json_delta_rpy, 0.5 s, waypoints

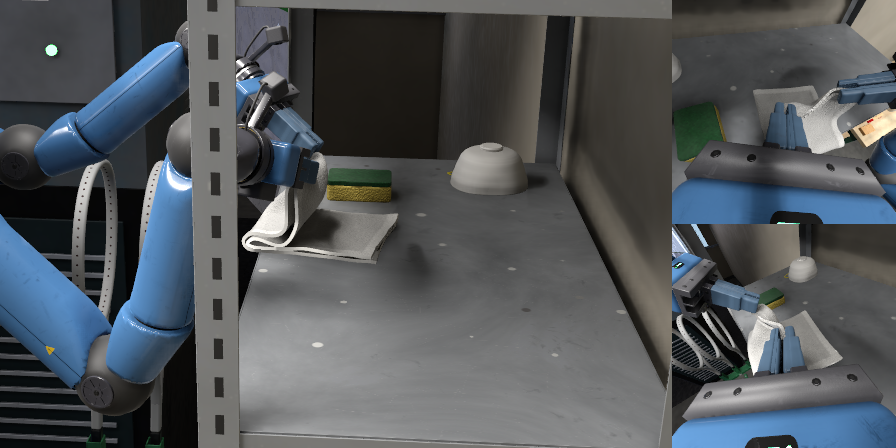R 490 -485 1481, 89 27 -37, 29 -96 0, 7. L 569 -403 1481, 19 -83 -52, -97 -23 0, 4. Camera -360 -1473 1885, 64 69 -34, 74 -67 2

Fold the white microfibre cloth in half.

{"right": {"position": {"x": 31.0, "y": -33.6, "z": -38.7}, "rotation": {"roll": -2.1, "pitch": 6.2, "yaw": -5.6}, "grip": 0.01}, "left": {"position": {"x": 31.5, "y": -34.2, "z": -36.2}, "rotation": {"roll": 1.8, "pitch": 0.2, "yaw": 7.9}, "grip": 0.00}}
